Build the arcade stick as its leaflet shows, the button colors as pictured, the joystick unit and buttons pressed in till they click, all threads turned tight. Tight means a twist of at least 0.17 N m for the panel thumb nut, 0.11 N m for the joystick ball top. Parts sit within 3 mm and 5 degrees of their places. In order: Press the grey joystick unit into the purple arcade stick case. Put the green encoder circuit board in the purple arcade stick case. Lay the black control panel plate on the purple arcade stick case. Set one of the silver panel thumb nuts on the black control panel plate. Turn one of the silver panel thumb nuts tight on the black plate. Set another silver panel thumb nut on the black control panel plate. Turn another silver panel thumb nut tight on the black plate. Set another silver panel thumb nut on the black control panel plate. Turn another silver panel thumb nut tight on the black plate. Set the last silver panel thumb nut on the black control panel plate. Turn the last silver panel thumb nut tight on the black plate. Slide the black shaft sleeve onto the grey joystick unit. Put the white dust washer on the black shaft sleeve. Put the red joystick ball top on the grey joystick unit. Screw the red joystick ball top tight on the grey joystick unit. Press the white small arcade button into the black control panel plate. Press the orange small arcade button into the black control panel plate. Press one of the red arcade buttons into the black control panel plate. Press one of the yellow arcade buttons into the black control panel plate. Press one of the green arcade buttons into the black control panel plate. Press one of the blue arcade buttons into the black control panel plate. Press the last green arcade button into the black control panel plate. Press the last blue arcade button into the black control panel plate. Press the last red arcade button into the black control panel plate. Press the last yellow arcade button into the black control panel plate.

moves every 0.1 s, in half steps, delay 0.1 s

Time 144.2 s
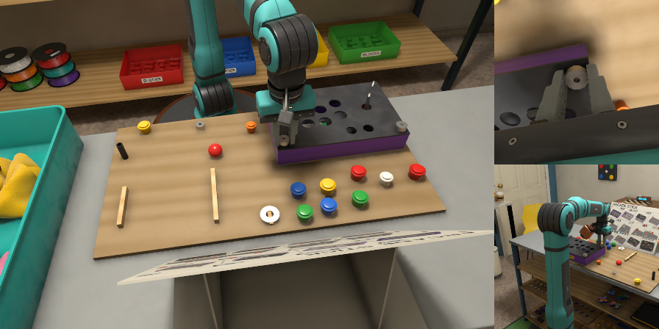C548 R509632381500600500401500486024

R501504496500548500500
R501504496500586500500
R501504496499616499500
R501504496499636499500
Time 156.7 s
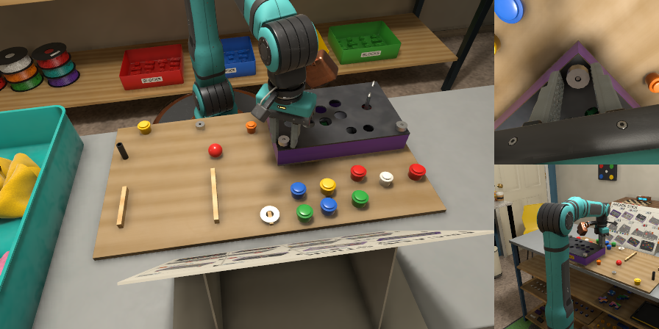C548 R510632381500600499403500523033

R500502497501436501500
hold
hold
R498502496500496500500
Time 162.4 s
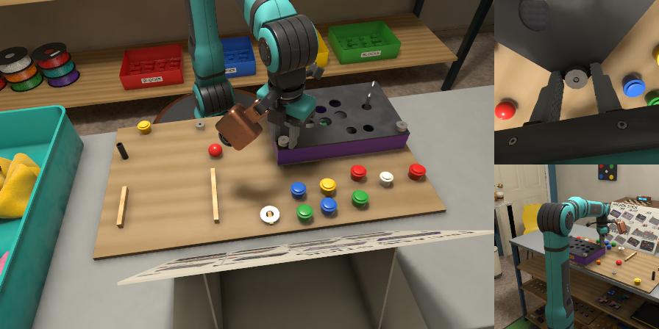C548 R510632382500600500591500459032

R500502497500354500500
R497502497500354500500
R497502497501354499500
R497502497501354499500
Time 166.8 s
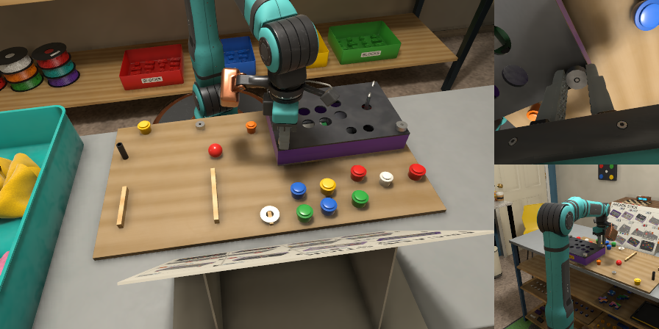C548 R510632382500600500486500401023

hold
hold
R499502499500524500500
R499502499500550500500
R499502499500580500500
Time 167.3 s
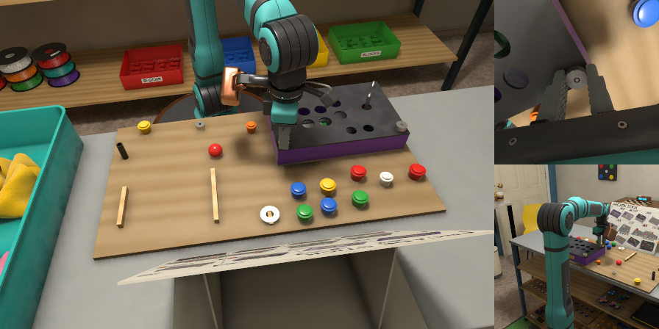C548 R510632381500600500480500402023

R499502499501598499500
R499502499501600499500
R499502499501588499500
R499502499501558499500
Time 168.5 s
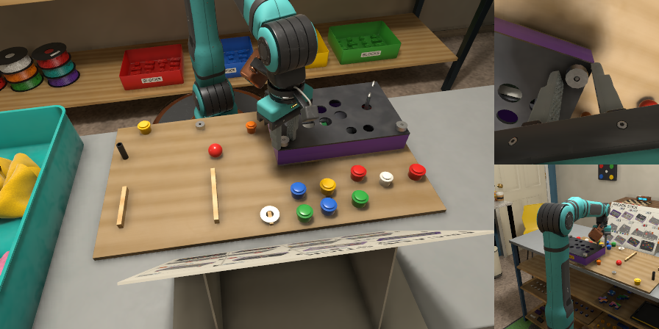C548 R509632382500600500422500437034

R500502497501500501500
hold
hold
hold
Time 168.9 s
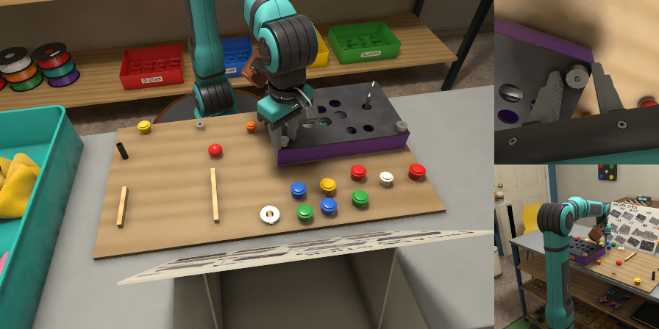C548 R510632382500600500422500437034

R499488499
R497474500500498500500
R487466505500484500500
R475466512500464500500
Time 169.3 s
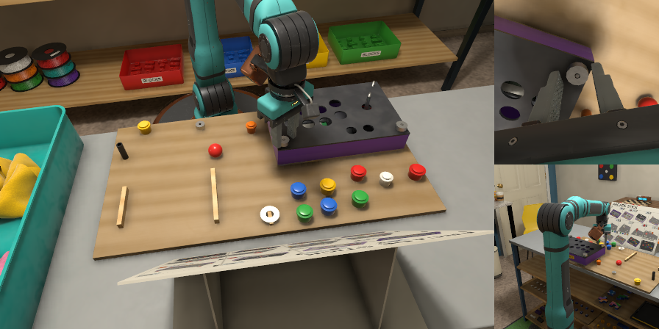C548 R509629382500600500423500436034

R456476525500436500500
R438484535500410500503
R421496547500392500500
R409502555500384500500
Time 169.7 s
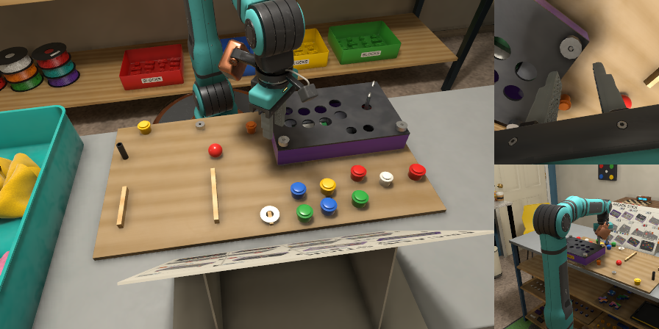C548 R503625386500600500449500414037

R402508559500380500500
R398512561500380500500
R396516562500380500500
R396520562500380503500
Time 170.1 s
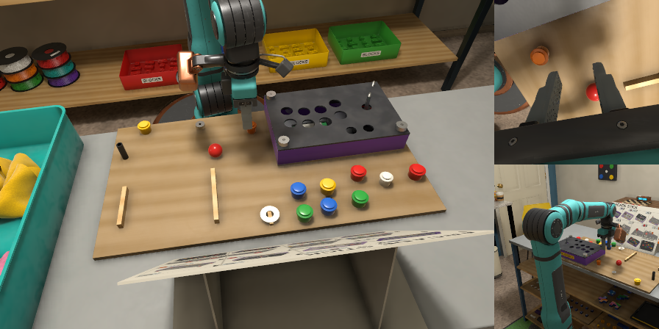C548 R485626397501600500520500402037

R396524562500380503500
R398526561499380501500
R403528558499380501500
R412530552500378500500
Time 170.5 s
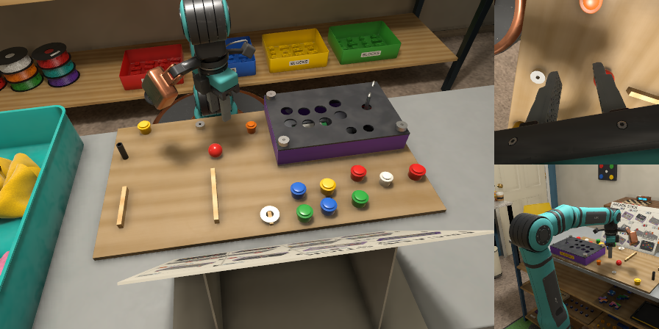C548 R470630407501600500576499435037

R425532543499378501500
R439532534499382501500
R457530526499402501500
R471526517501424501500
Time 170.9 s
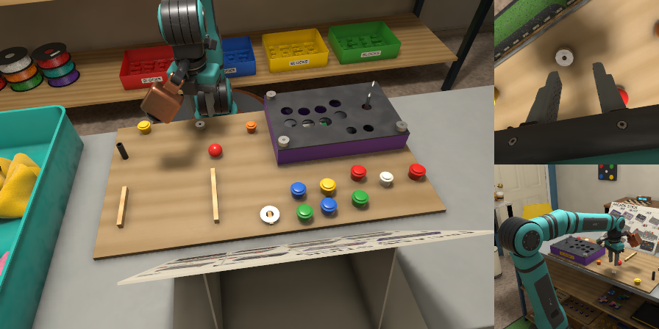C548 R460634413501600500599499486037

R485518508501454501500
hold
hold
hold
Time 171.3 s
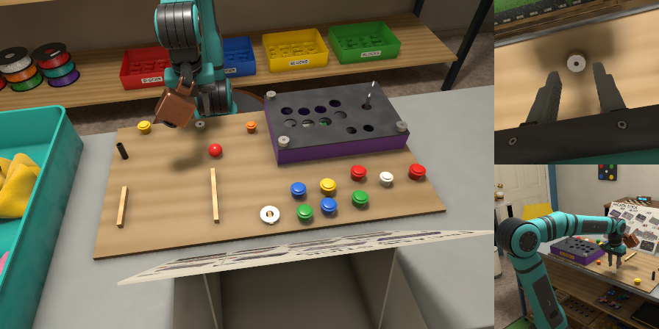C548 R457637414500600500599500513037

hold
hold
R498514496
R498528496
R498544496
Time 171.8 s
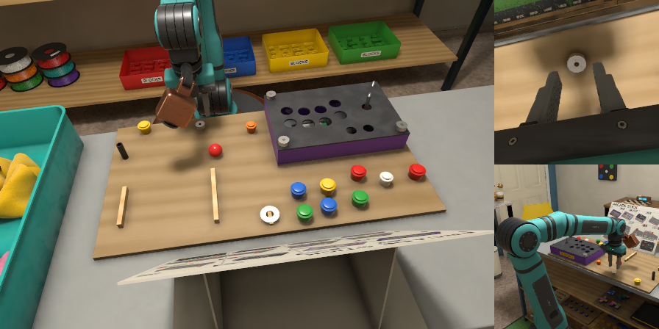C548 R457638414500600500599500513037

R499552499
R499548499
R499540499
R500526497
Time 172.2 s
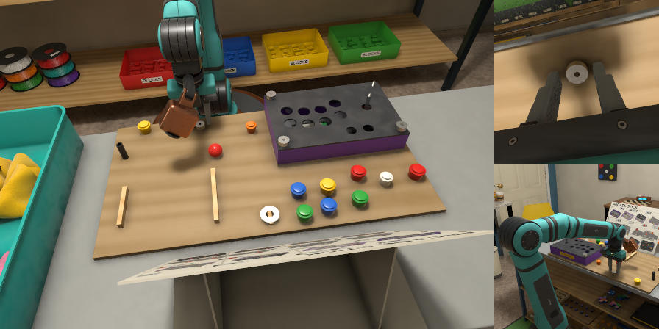C548 R457645414500600500599500513037

hold
hold
hold
hold
R499502499500500500474
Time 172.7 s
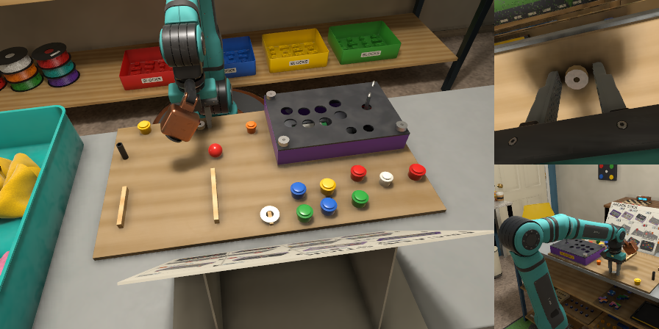C548 R457647414500600500599500513037

hold
hold
hold
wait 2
R500486497500494500500
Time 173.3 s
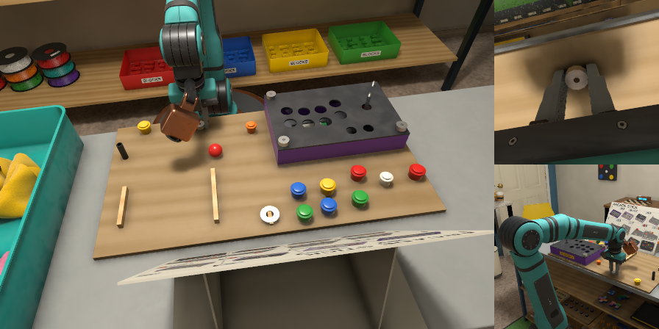C548 R457647414500600500599500513024

R503470497500484500500
R517448499500458500500
R536432503501430499500
R564424507501406499500
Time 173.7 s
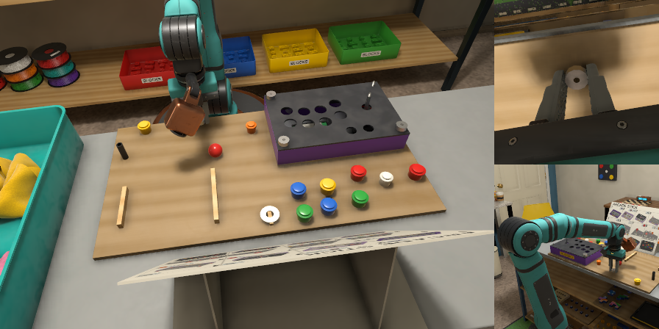C548 R460640415499600500595501531024

R590426512501392499500
R614434515501386499500
R628446517501384499500
R637456517501382499500
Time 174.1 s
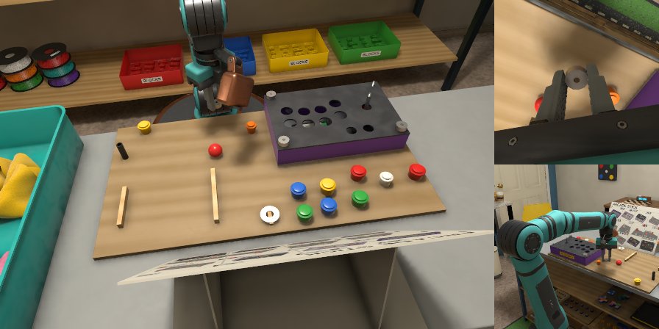C548 R475629417499600500561501579024

R641466518503382497500
R645474519503382497500
R647480521503382497500
R647484521503382497500
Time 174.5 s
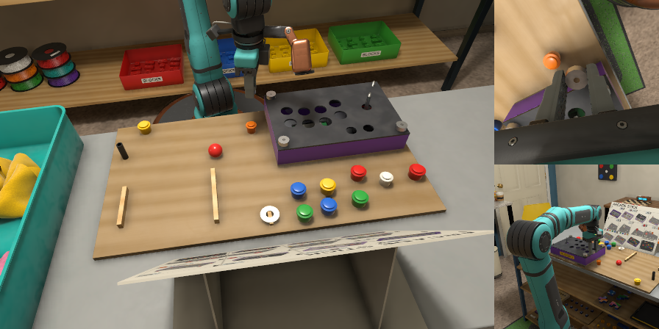C548 R498624420499600499501501600024

R647488521503382497500
R648492519503382497500
R649494521501382499500
R649498521501382499500
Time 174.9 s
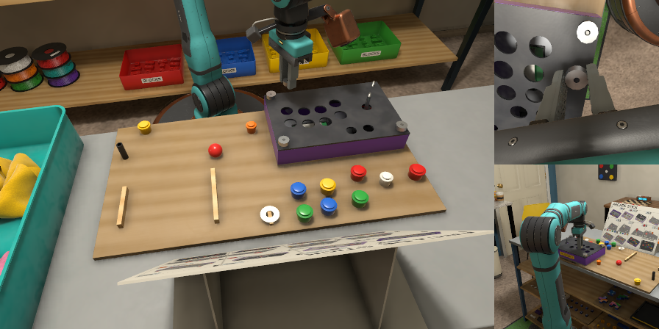C548 R521622423499600499440500580024

R649502521501382499500
R649506521501382499500
R648508519503382500500
R644512521503382500500
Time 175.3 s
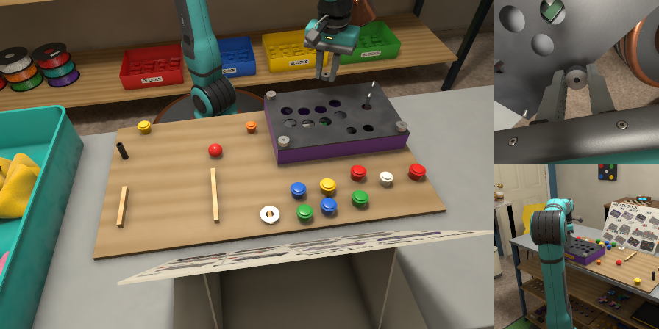C548 R541622427499600499407500536024

R638516518503380500500
R624520516501380499500
R604522514501386499500
R578522509501404499500
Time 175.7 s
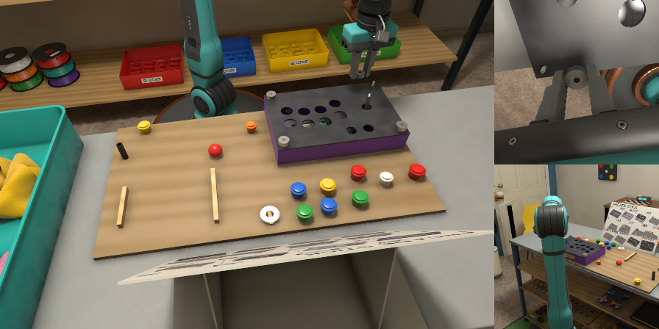C548 R564625430499600499407499464024

R553522508501426499500
R530516503501454499500
R514510499
hold
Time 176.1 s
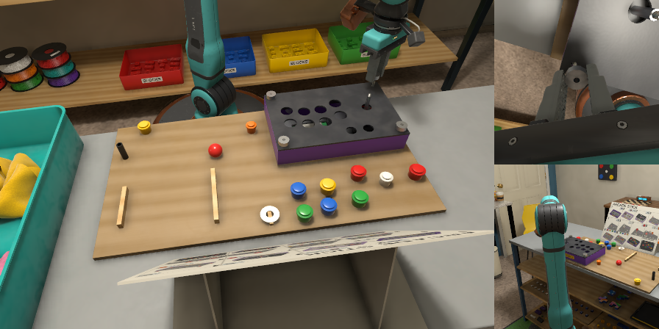C548 R571627431500600500423500436024

hold
R500502497
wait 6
R498506496
R498512496
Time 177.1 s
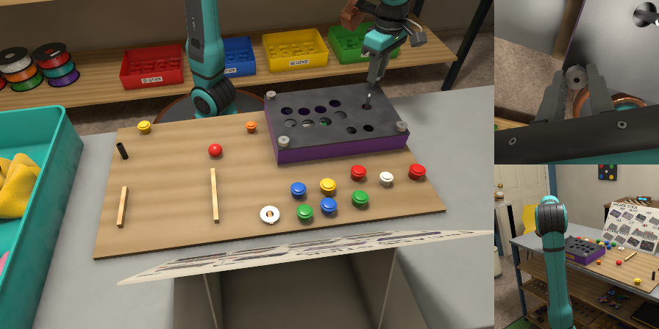C548 R571628431500600500423500436024

R498518496
R500520497
R500522497
R500522497
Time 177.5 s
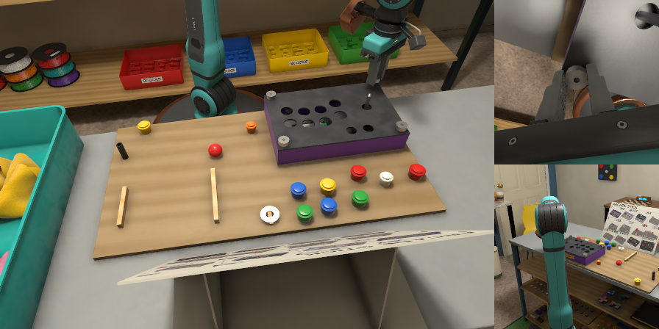C548 R571630431500600500423500436024

R500518497
hold
hold
hold
R498504496500522500500
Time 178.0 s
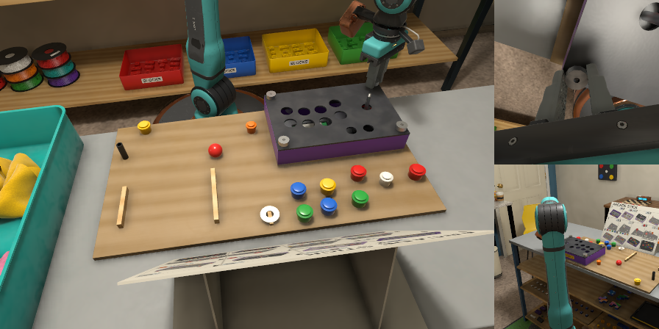C548 R571632431500600500423500436024

R498504496500548500500
R498504496500586500500
R498504496500616500500
R498504496500636500500
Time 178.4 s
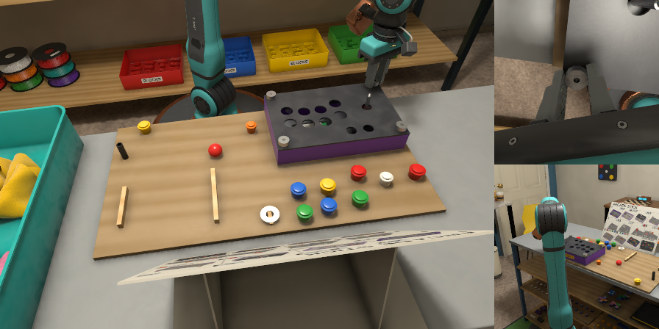C548 R571632431500600500405500468024

R500504497500646500500
R500504497500650500500
R500504497500652500500
R500504497500652500500
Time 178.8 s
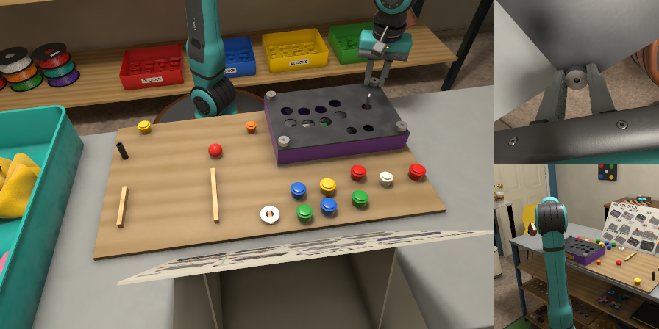C548 R571632431500600500411500545024

R500504497500652500500
R500502497500652500500
R501502496500652500500
R501502496500652500500
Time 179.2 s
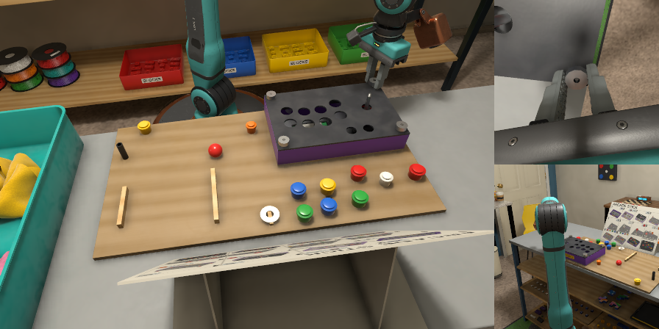C548 R571632431500600500473500596024

R501502496500652500500
R501502496500652500500
R501502496500652500500
R501502496499652501500
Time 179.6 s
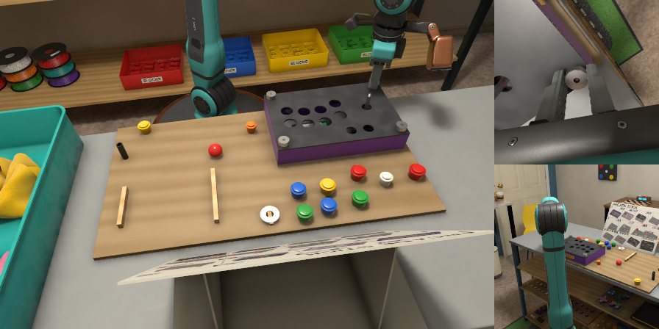C548 R571632431500600501543499590024

R500502494499652501500
R500502494499650501500
R500502494499652501500
R500502494499652501500
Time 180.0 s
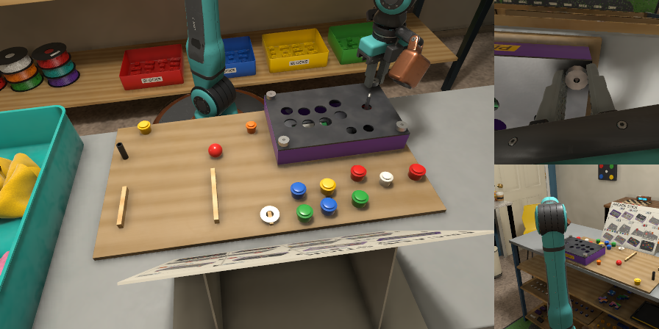C548 R571632431500600501598499520024

R500502494499652501500
R500502494499652501500
R500502494499652501500
R500502494499652501500
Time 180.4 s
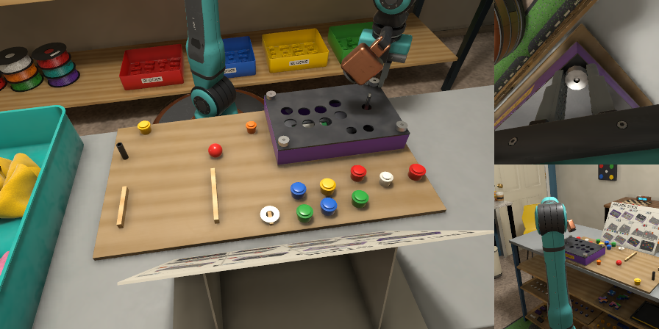C548 R571632431501600500581499441024

R500502494500652500500
R498502496500652500500
R498502496500648500500
R498502496501628501500
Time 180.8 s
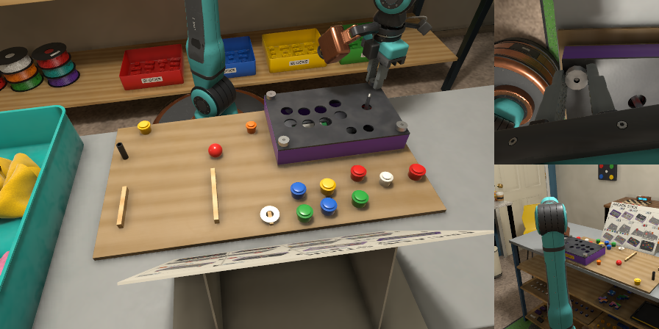C548 R571632431500600499512499401024

R498502496501598501500
R498502496500542500500
R498502496500486500510
R498502496500430500509
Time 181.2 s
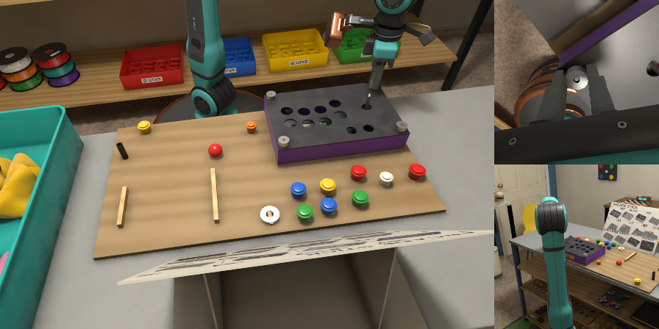C548 R571632431500600500478500403030

R498502496500390500500
R500500497500366500500
R500500497500356500500
R500500497500352500500
